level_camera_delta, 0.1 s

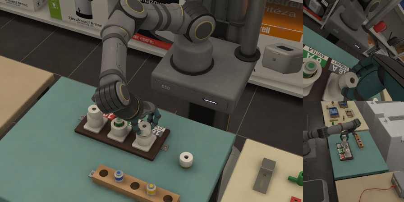R -16 852 783, 0 100 0, 74 0 68, 26, tips 12 20 104, 18 59 105, 3 58 105. Base. Camera 1775, 0 69 72, 100 0 0

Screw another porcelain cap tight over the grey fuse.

R500500501500523500485t502520494i499487497m500493498 B500500500
